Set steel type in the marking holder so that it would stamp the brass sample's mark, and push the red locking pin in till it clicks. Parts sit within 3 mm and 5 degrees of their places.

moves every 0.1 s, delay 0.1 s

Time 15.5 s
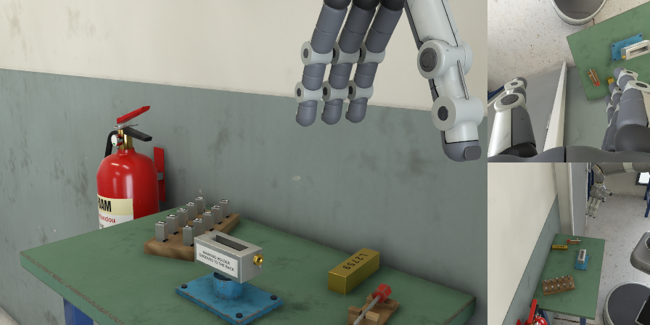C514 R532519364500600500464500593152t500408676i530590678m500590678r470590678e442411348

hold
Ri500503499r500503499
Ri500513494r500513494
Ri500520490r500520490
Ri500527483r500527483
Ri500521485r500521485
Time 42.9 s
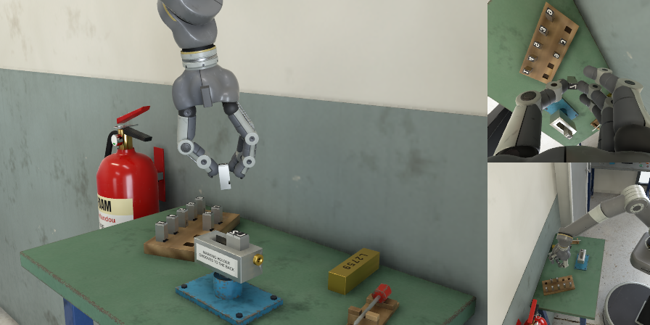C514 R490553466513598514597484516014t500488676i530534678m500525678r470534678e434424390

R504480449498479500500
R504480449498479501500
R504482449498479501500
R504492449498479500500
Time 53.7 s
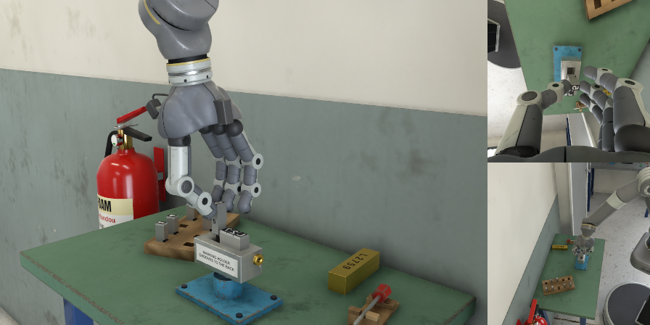C514 R489559426514599504570488570014t500492674i530534678m500529678r470534678e435417376

R500501499501499499500
R500504499501499498500
R500506499
R500508500
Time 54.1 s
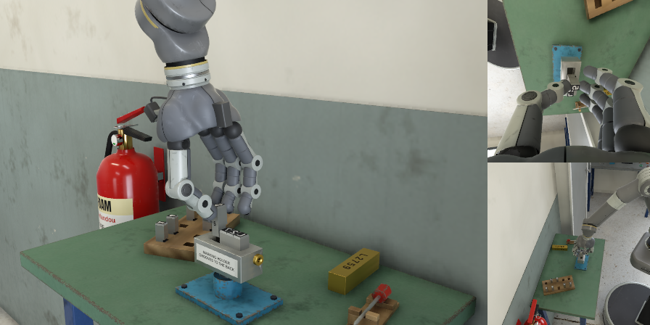C514 R489561425515599505569486571014t500492674i530534678m500529678r470534678e435417376

R500511499
R501513498
R501512499
R501511499
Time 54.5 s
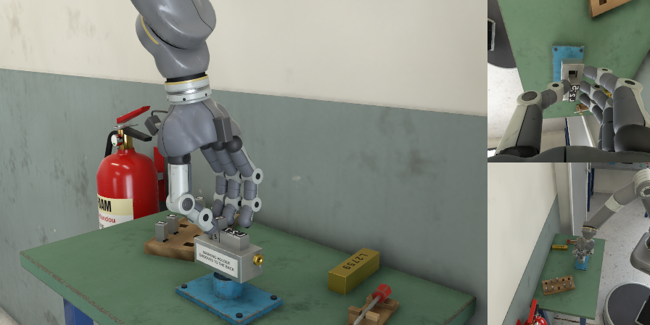C514 R489566425515599505569486571014t500492674i530534678m500529678r470534678e437419380

R500507499
hold
R500501500t500499500m500499500
hold
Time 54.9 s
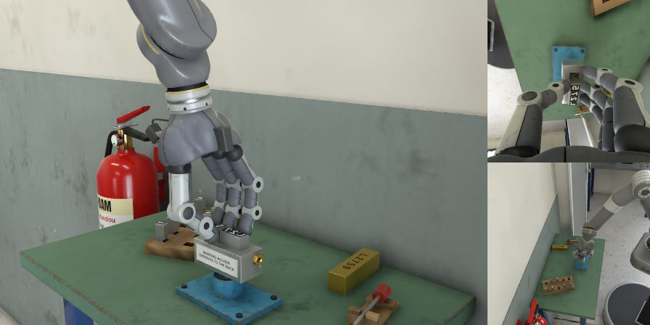C514 R489568425515599505569486571014t500492674i530534678m500529678r470534678e438420381

Rt500493503m500502500
Rt500490504m500502499
Rt500488506m500502499
Rt500486506
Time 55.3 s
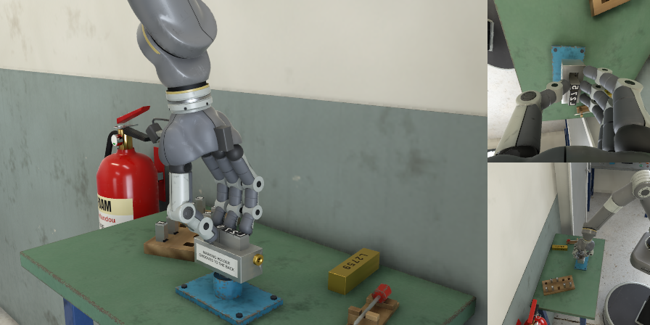C514 R490568425515599505569485571019t500489675i530534678m500532678r470534678e438420381

Rm500500501
hold
Rt500490503m500499500
Rt500492502
Rt500494501
Rt500496500
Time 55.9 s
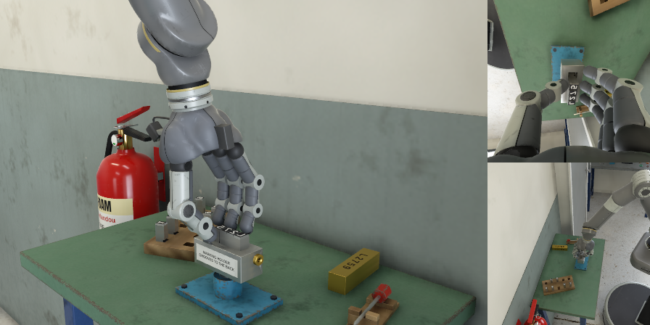C514 R490567425515599505569485571020t500488675i530534678m500531678r470534678e438419381

Rt500497500
Rt500498501
Rt500498502
R500499499t500498503
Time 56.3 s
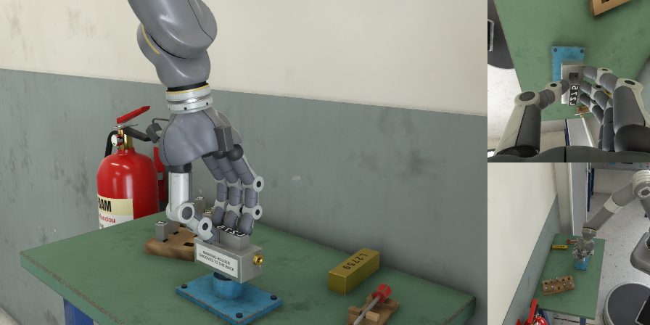C514 R490568425515599505569486571019t500489674i530534678m500531678r470534678e438420381

R500489499t500498504
R500479503500502500500t500499502
R497478517501510500500t500501499
R495485532501518501500m500501500
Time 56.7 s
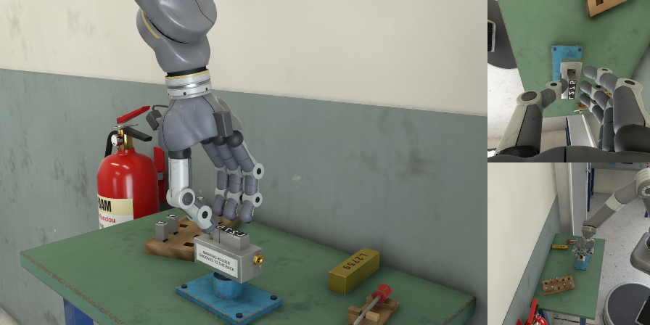C514 R489562426515599505572485568021t500487677i530534678m500531678r470534678e436418378

R493498543500523502500t500500499
R493507547500525501500e489520539
R492510547501526501500e488523540
R491509547502526501500e489524537
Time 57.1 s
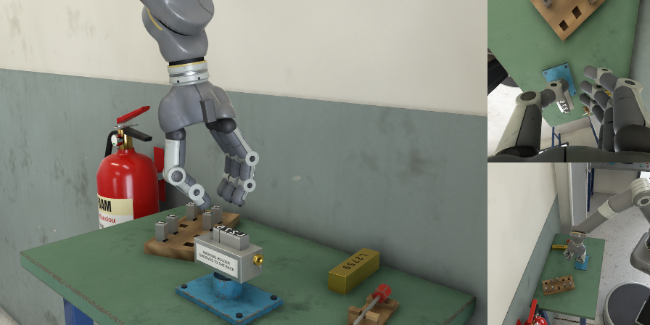C514 R486562448514599499593487533021t500487676i530534678m500532678r470534678e430426393

R493509546502526501500e490526535
R493510546502525500500
R492510547503525500500
R493510546503525500500
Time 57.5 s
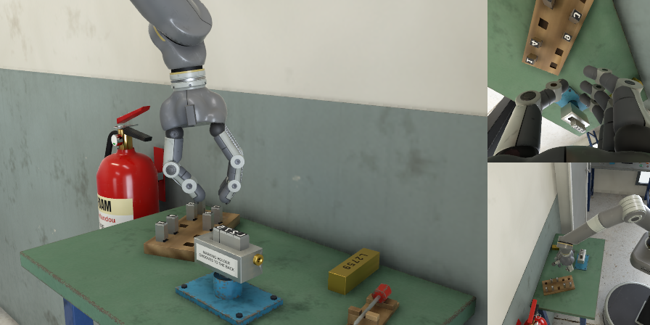C514 R483566469512599497599487493021t500487676i530534678m500532678r470534678e425438409

R494512541502523500500
R495515535502520500500
R496516521502512500500
R499515508502505500500
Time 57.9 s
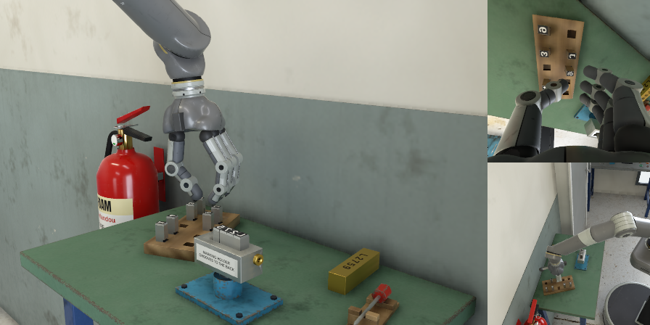C514 R480573484511599495593488465021t500487676i530534678m500532678r470534678e424452419

R501509501
hold
hold
hold
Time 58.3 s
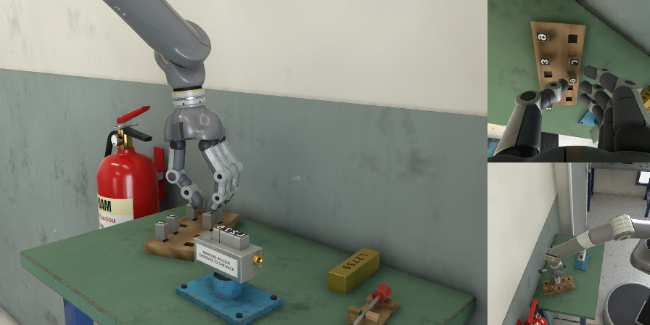C514 R481575485511599496592488463021t500487676i530534678m500532678r470534678e424453420

hold
hold
R500504499
R500508498
R501511499
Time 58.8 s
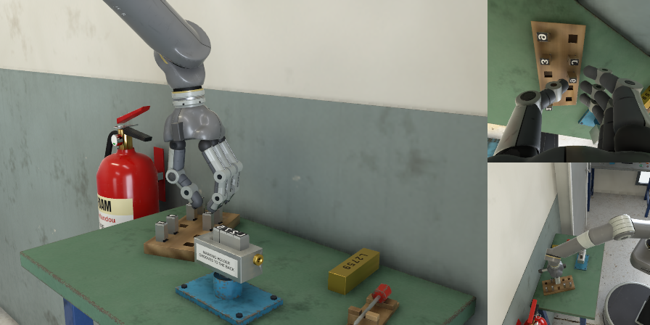C514 R481576484511599496592488463021t500487676i530534678m500532678r470534678e424454421

R501513500
R500512500
R499509500
hold
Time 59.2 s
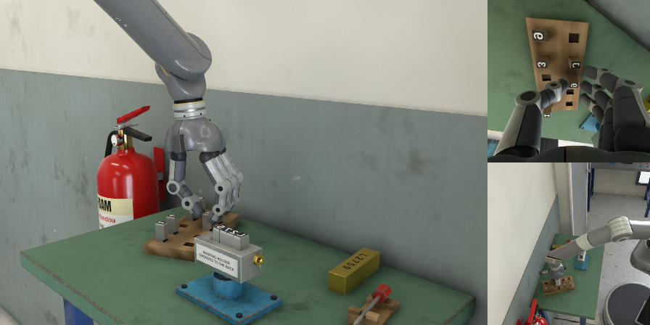C514 R481582484511599496592488463021t500487676i530534678m500532678r470534678e425456422

R500501499
hold
hold
Rt500504498m500496500
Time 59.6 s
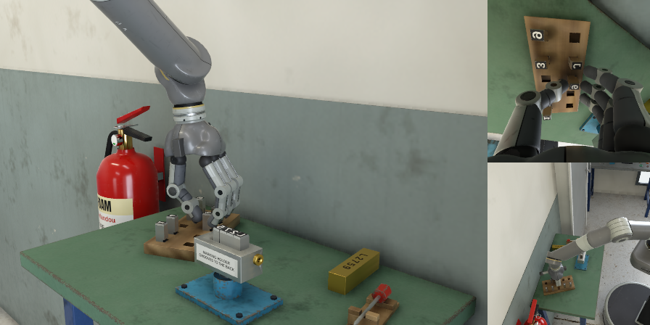C514 R481582484511599496592488463021t500487676i530534678m500532678r470534678e425456422

hold
Rm500497500
hold
Rt500504499m500498500
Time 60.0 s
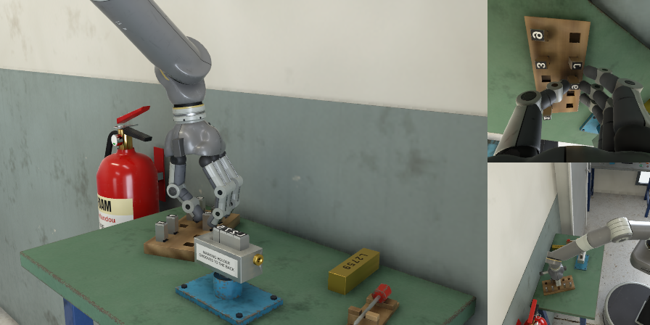C514 R481582484511599496592488463016t500490675i530534678m500529678r470534678e425456422

Rt500505498
Rt500505497m500497499
Rt500505497m500495499
Rt500504497m500494498
